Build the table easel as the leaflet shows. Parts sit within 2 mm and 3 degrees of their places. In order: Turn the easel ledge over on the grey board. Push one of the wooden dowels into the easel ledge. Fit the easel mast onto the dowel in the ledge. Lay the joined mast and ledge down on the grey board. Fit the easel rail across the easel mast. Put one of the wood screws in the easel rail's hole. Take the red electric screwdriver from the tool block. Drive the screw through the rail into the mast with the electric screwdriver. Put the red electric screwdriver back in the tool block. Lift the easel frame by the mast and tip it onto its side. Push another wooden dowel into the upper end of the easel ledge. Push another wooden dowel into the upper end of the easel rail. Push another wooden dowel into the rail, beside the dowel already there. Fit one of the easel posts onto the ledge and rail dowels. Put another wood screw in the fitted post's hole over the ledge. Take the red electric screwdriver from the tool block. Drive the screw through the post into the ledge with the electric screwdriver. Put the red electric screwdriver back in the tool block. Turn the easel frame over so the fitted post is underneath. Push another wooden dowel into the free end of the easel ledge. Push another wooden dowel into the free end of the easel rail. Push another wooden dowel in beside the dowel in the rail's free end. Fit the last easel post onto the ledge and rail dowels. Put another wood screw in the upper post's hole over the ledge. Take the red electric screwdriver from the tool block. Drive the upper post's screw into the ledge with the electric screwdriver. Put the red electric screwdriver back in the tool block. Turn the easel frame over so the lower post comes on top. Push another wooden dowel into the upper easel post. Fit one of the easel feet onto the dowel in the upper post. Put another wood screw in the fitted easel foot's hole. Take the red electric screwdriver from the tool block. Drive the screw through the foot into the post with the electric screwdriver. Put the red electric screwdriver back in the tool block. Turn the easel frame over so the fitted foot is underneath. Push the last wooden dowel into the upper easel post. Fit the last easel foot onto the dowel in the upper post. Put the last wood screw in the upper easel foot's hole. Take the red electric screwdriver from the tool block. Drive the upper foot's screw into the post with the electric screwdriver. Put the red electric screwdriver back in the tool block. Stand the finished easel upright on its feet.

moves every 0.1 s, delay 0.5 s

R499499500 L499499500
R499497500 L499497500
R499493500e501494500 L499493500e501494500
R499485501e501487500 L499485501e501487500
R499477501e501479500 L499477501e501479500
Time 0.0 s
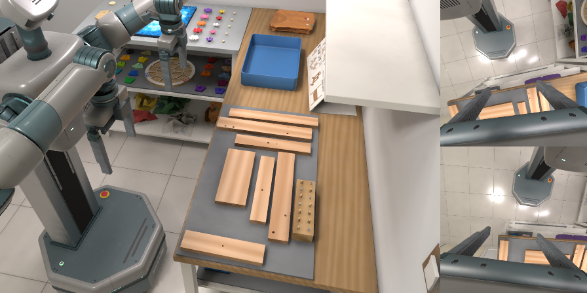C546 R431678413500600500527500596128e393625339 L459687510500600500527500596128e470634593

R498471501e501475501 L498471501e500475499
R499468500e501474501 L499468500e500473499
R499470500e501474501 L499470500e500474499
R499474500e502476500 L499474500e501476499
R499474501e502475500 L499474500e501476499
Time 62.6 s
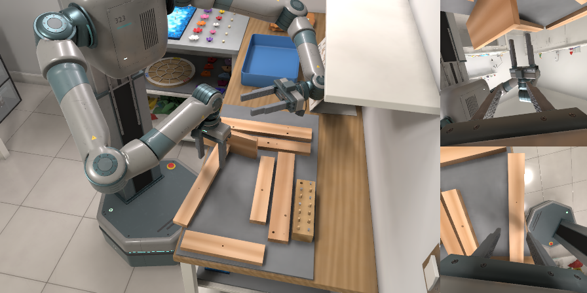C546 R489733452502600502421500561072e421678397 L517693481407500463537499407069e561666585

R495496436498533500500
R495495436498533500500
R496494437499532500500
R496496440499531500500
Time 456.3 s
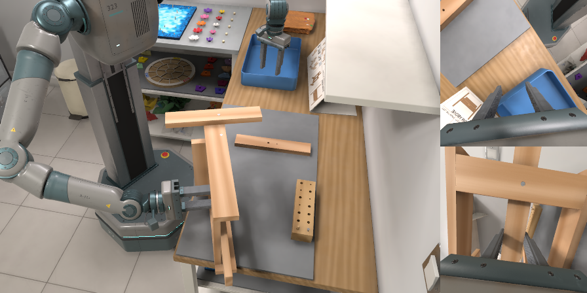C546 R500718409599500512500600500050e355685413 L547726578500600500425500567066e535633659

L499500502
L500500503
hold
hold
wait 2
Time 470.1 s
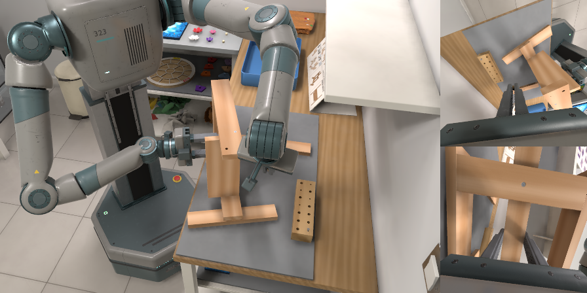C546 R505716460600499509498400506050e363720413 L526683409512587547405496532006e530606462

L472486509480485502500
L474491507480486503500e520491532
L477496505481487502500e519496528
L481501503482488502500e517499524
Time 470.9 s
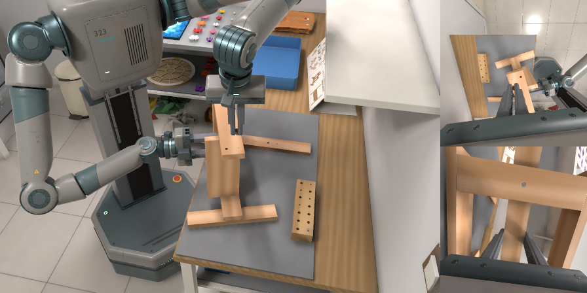C546 R505716460600499509499400506050e363720413 L505663418503599511400503501006e544587487

L499501500499500500500
hold
L499499501
hold
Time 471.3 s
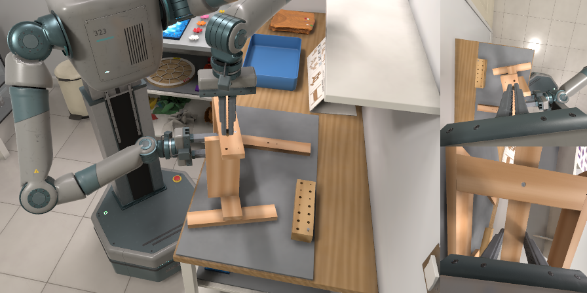C546 R505716460600499510499400506050e363720413 L501666418501600495401500490006e547588492

hold
hold
hold
L499500501
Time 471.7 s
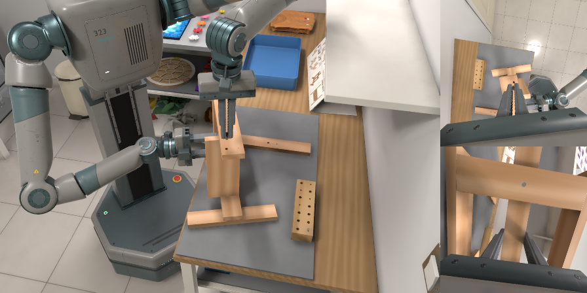C546 R505716460600499510498400506050e363720413 L501667418500600494401500489006e547588492

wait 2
L499507500
L498514499
L498518499
L498516499
L499513499499500500500
L499510500
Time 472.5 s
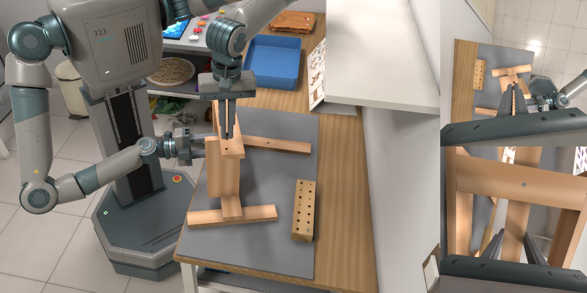C546 R505716460600499510498400506050e363720413 L501668418500600494401500489006e548588492

L499509500
L499508501
hold
hold
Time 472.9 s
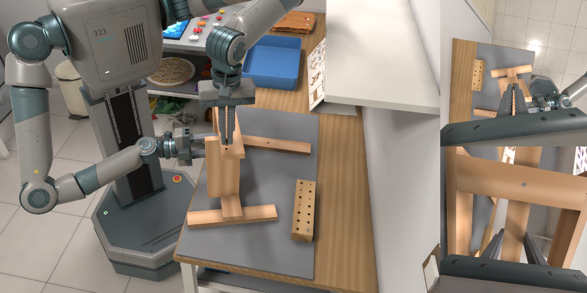C546 R505716460600499510498400506050e363720413 L501674417500600494401500489006e548591490

hold
hold
L499501501500500500510
L499500501500500500509
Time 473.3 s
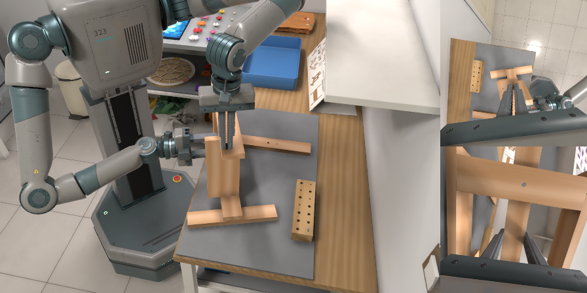C546 R505716460600499510498400506050e363720413 L501676417500600494401500489006e549593490

hold
L499495501
L498488502
L497481503501500500500
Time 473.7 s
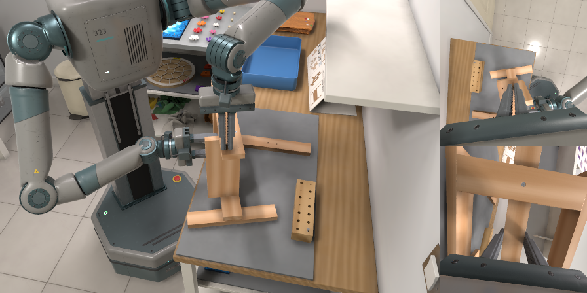C546 R505716460600499510498400506050e363720413 L501677417500600494401500489016e549593490

L492482502
L487489501
L488500500500500499500
L492507500
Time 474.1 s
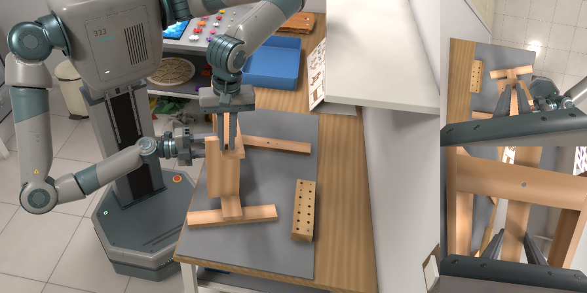C546 R505716460600499510498400506050e363720413 L501676417500600494401500489015e549593490

L497510500
L499509500e499504496
L499508501e499503497
L498509501
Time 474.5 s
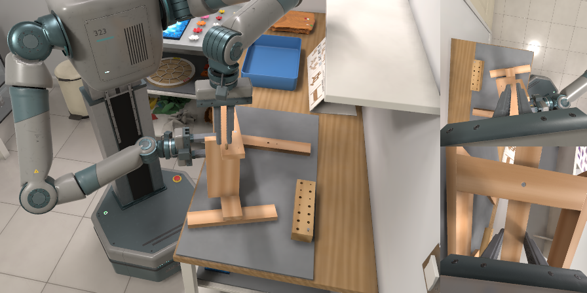C546 R505716460600499510498400506050e363720413 L498672417501600494401500489015e547590489

L498512501
L498513501
L498515501
L498516501
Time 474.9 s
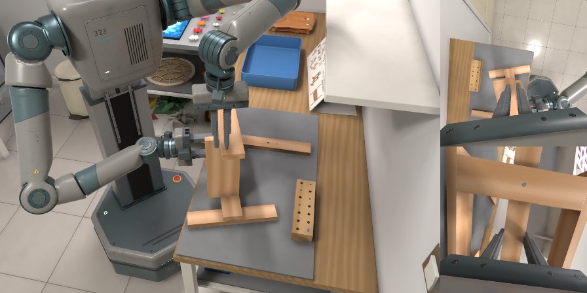C546 R505716460600499510499400506050e363720413 L497674417501600494401500489015e546591488

L498515501
hold
L499515500
hold
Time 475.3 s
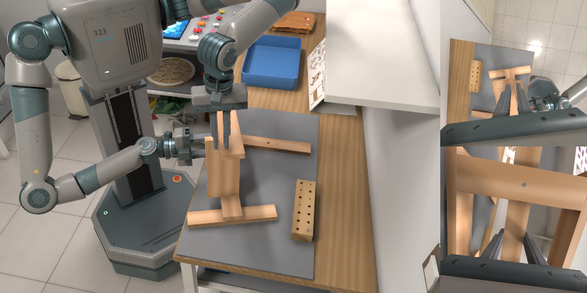C546 R505716460600499510499400506050e363720413 L497676417502600494401501489015e546591487

hold
hold
L499498501500500501500
L499480503
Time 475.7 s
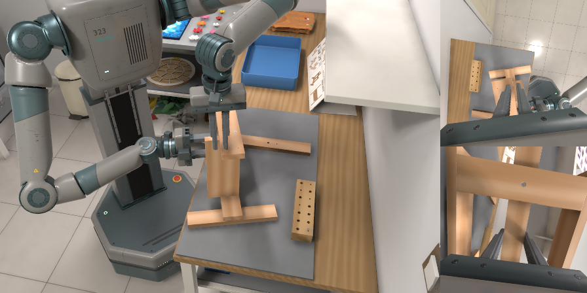C546 R505716460600499510498400506050e363720413 L497676417503600494401502489015e546591487

L499459509499500501500
L500440516497501501500e502472527
L501436525494501501500e507471538
L503438530492502502500e511475547
L505442534489502503500e518483556
L507445538487503505500e522491565
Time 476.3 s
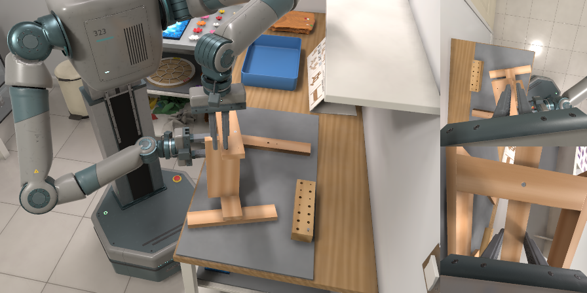C546 R505716460600499510498400506050e363720413 L497674417503600494401502489015e545589488

L508450542483504506500e527501576
L509456545479505508500
L509465545475505510500
L510475542473505512500
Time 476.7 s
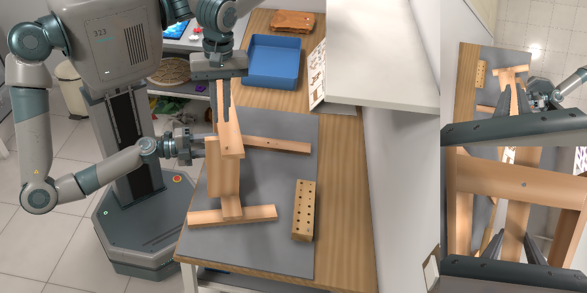C546 R505716460600499510498400506050e363720413 L498652425501599486400500491015e549579504

L511486538472505513500
L511494534473506514500
L511502531474506514500
L512509529475506516500
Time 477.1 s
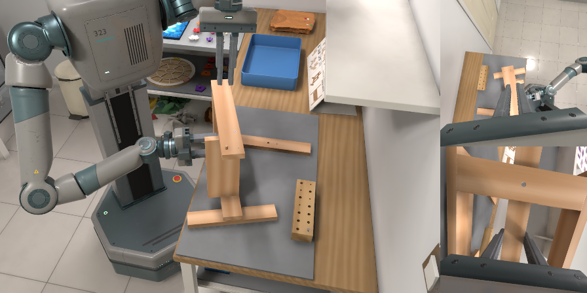C546 R505716460600499510499400506050e363720413 L501635439493594465400491496015e558582534

L513517528476506517500
L515522528477506518500
L516526526481504518500
L518530524485503518500
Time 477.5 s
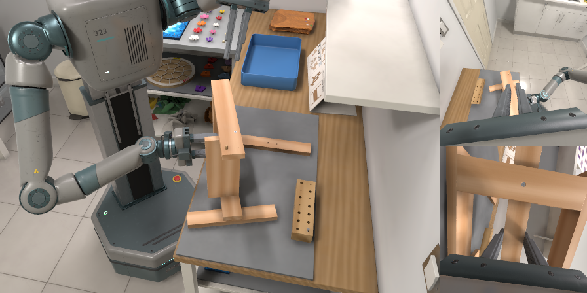C546 R505716460600499510499400506050e363720412 L505631452477575438403477508015e565606566

L519537522490502517500e469534547
L522544522495501517500
L523550522501498516500
L525555521507496515500
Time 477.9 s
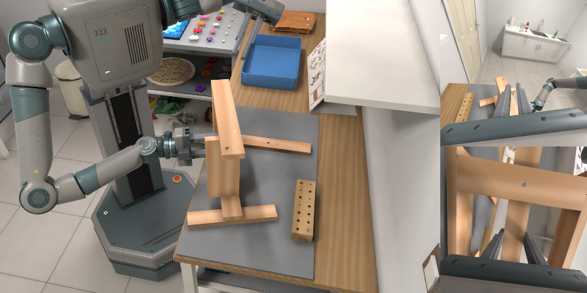C546 R505716460600500510499400506050e363720412 L510637462459548422410463524015e558631596

L525560520515493513500
L525562518521490512500e493498508
L525563516527486510500e497494504
L525562515530484507500
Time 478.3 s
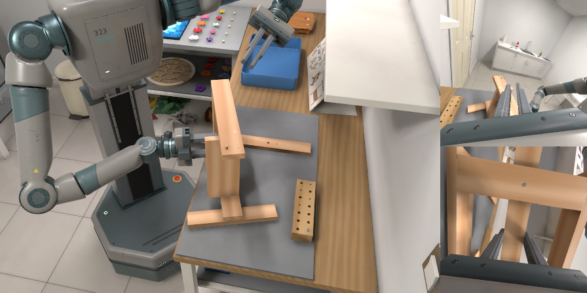C546 R505716460600499510499400506050e363720412 L517650470450528418421448531015e547641610

L524557514531482505500
L521553513531482503500
L519548512530482502500
L517545511530482500500
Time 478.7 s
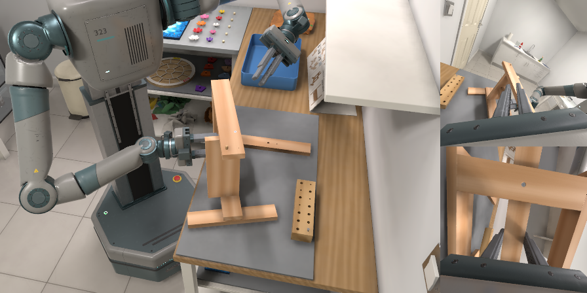C546 R505716460600499510499400506050e363720412 L527671476452534419429431513015e543642615

L518543511530481499500
L518542511530480498500
L518543512530479497500
L518543512531478496500
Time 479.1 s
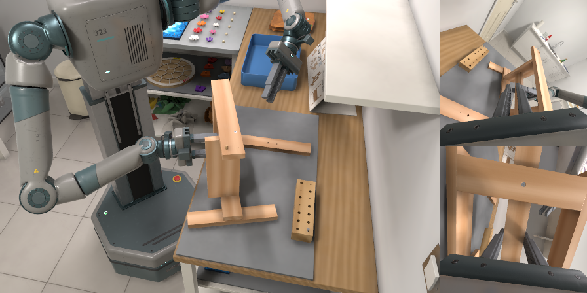C546 R505716460600499510499400506050e363720413 L535691481465559427436428473015e546637612

L517543513532477496500
L517542513532477495500
L516542513530478494500e528506437
L515542512528480493500
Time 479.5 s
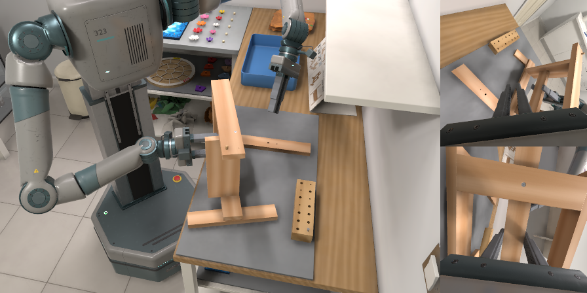C546 R505716460600499510498400506050e363720413 L541707485478582446446444437015e553635603

L510539509521485494500
L505534506513491496500
L501523504506496498500
hold
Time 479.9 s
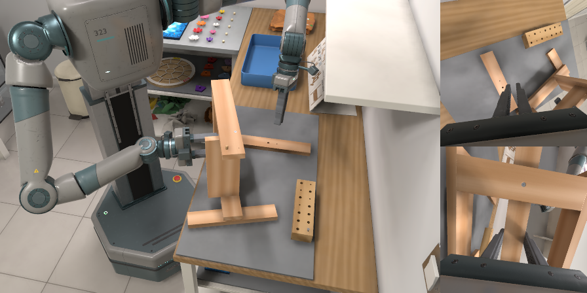C546 R505716460600499510498400506050e363720413 L548722489492597477465475410015e563637585

hold
hold
hold
hold
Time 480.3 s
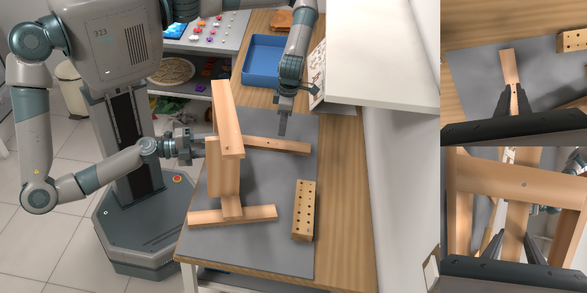C546 R505716460600499510498400506050e363720412 L551736492500600499480499402015e568640571

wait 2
L499501501500500500540
L499503501500500500540
L498506501500500500534
L498507501
L498510501
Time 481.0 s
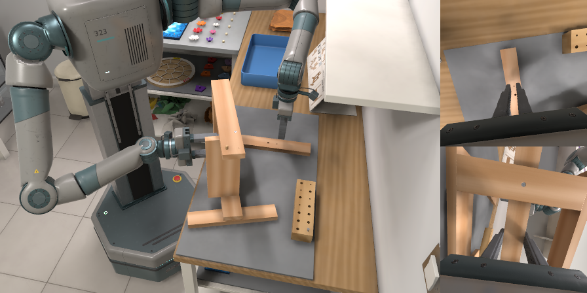C546 R505716460600499510498400506050e363720412 L551738492500600500481500402015e568640570

L498514501
L498521501
L498526501
L499525501
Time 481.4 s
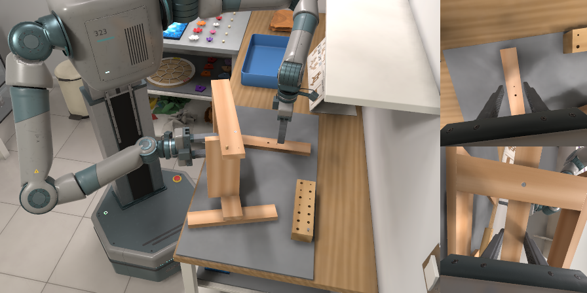C546 R505716460600499510498400506050e363720412 L551739492500600500481500402067e568641570

L499520500499499500500
L499512500
hold
hold
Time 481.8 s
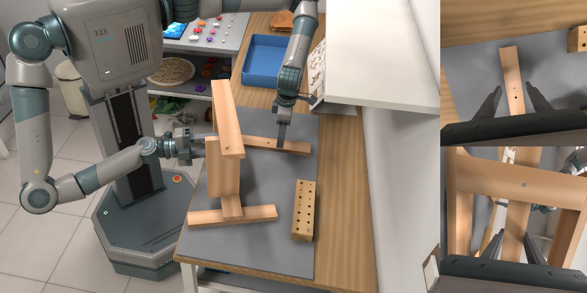C546 R505716460600499510498400506050e363720412 L551745493500600500481500402067e568643568

hold
hold
hold
hold
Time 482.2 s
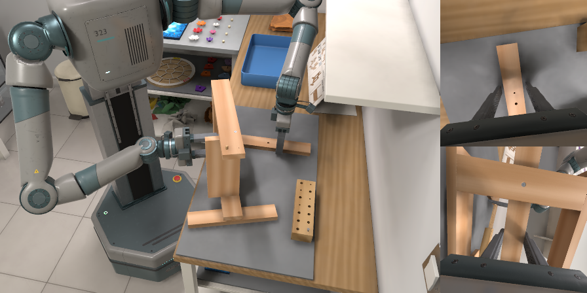C546 R505716460600499510499400506050e363720412 L551752493500600500482500402067e568646566

L498498500
hold
hold
hold
R499497500496499498500
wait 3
R498499500500500500522 L499499500500500500460
L499499500500500500460
L499499500500500500460
L499499500500500500490
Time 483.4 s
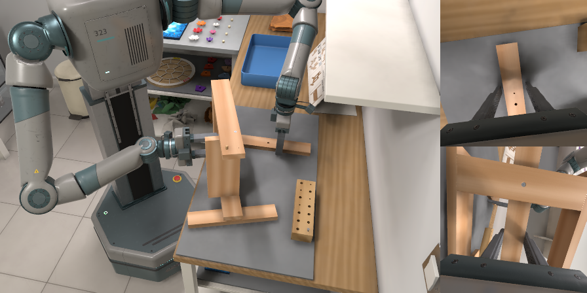C546 R505716460600499510499400506050e363720412 L551752493500600500482499402067e568646566

L499498500500500500490
R489500500 L499489500500500500490
R477499499 L498476500
R463499498 L496465496495500508500
R455497497 L493459491488501517500
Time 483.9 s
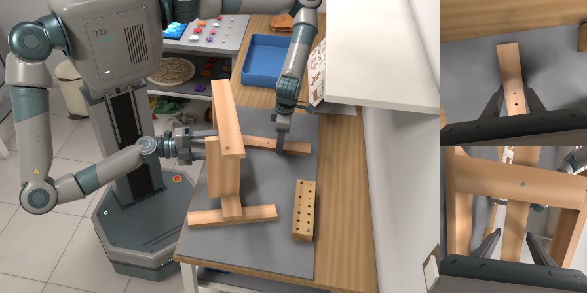C546 R505716460600500510499400506072e363720412 L551752492500600500482500402049e568646566

R461483495500495498500 L494460486482501524500
R475464493499489496500 L495460481480501525500
R489447489498484495500 L496462477479501524500
R498440487499482495500 L496462473479501522500
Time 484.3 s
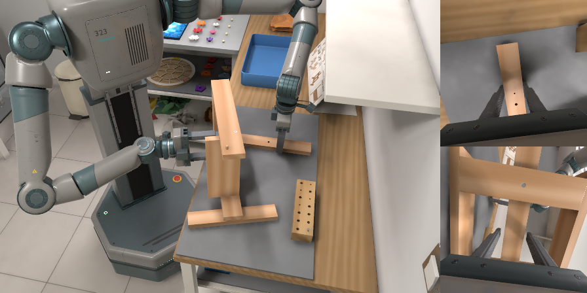C546 R501716460600500510499400506072e357719412 L551748492499600499482499402050e568644569

R499437486500481497500 L496460471478500521500
R498436487500482499500 L495457470478500520500
R495436487501484502500e512422448 L493453468476500520500
R493437487502485503500e509420455 L490450466475501519500
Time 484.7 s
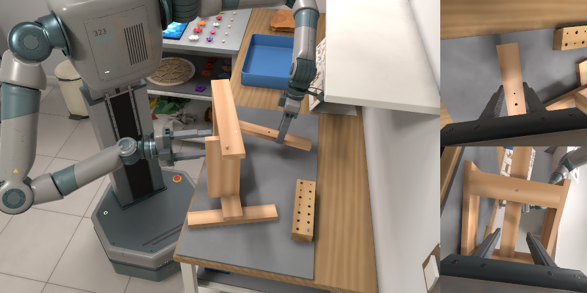C546 R489709458599497517496400507072e348711403 L549735488473594480484476404050e565640581

R494440486503487505500 L487444462473501518500
R496444488503489506500 L483440460472502517500
R503457496503492505500 L477437460471502515500
R510472504502495503500 L472436463470503513500
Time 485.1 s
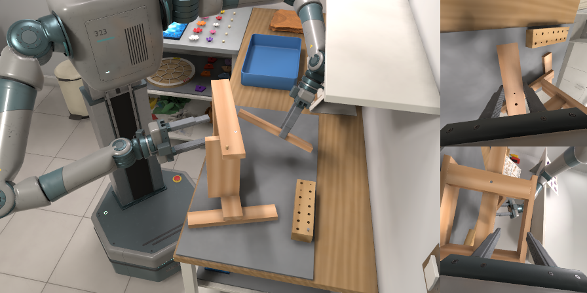C546 R489688453592495538492400506072e352688385 L548721478451577458493449414050e563640584

R511487508 L465438469471504510500e504505488
R507494505 L458440474472506507500e504505487
R502498502500500500500 L450445480473508504500e505505484
L443449485474510501500
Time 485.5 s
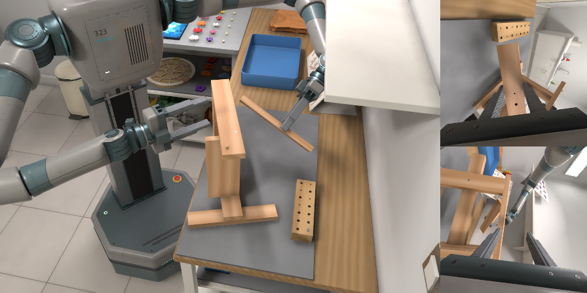C546 R487668448586499551498400502072e355663374 L544703464437548439504424435050e564641582

R498499500 L440458490475513498500
L440465492476515496500
L450471491481513495500
L462474489487510496500
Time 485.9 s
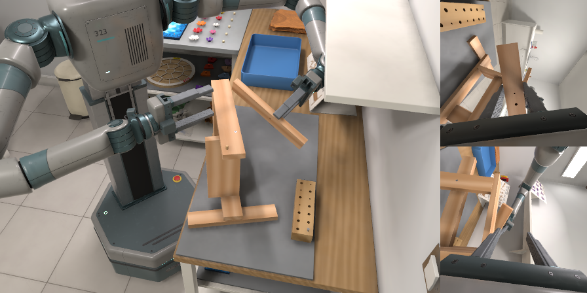C546 R491663450584500554500400500072e360659372 L532682453430519431510407464050e565643579

L478481491493506497500
L489489495
hold
hold
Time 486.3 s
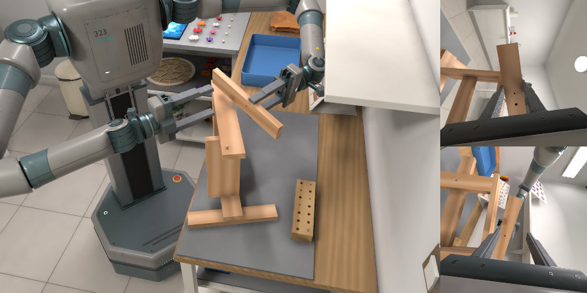C546 R491663450584500554500400500072e360659372 L513668449420502440504400491050e567646571

hold
hold
hold
hold
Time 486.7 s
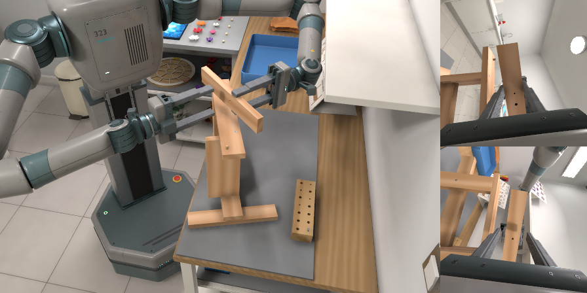C546 R491663450584500554500400500072e360659372 L505662446416500446500400500050e568647566

R507499505500499500500
R515498510
R522498514
R522499515500499500500e533493499
R519499513e529493500
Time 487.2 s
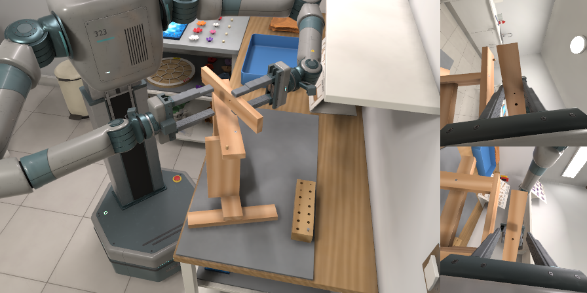C546 R491663450584500554500400500072e360659372 L505663446416500446500400500050e568647566

R514499511e523494500
R507499507e513497500
Re506499500
hold
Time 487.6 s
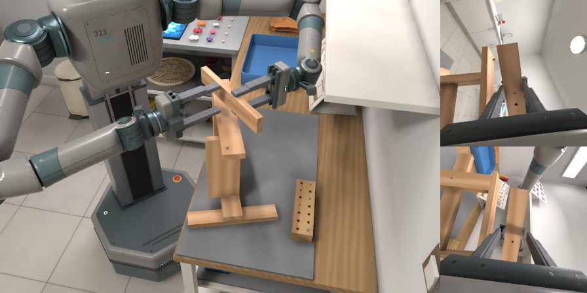C546 R498663453584500555500400500072e369657372 L506663446416500446500400500050e568647566

hold
hold
R499499501500500500460
R499499501500500500460
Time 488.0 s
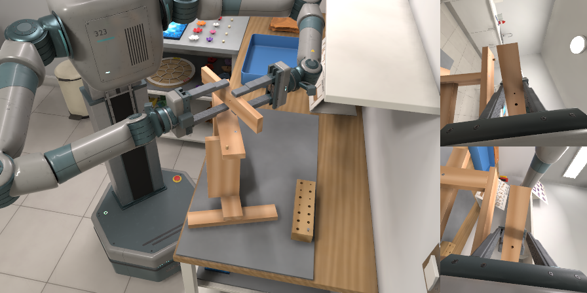C546 R502663456584500555500400500072e375655372 L506663446416500446500400500050e568647566

R499499501500500500460
R498499500500500500490
R498499500500500500490
R498499500500500500490
hold
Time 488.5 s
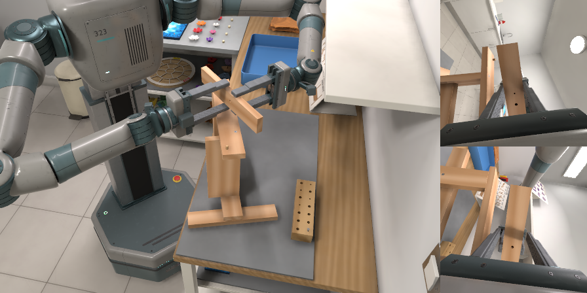C546 R502663456584500555500400500052e375655372 L506663446416500446500400500050e568647566

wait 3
L498498501500500500520
L499498501
L500499501
L502499503
R493498498 L513500509
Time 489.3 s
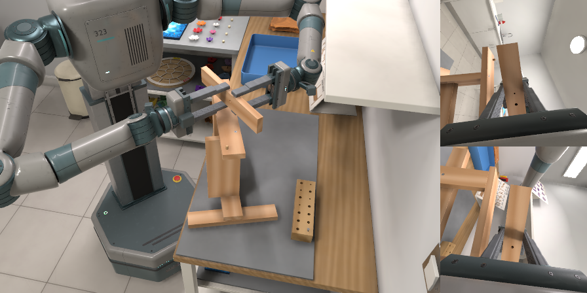C546 R502663456584500555500400500050e375655372 L506663446416500446500400500050e568647566

R488498494499499500500 L526500517500498499500
R486500489491494504500 L539502522499488497500
R487502486482487508500 L545504523499476495500
R493503485474483511500 L547510522502468492500
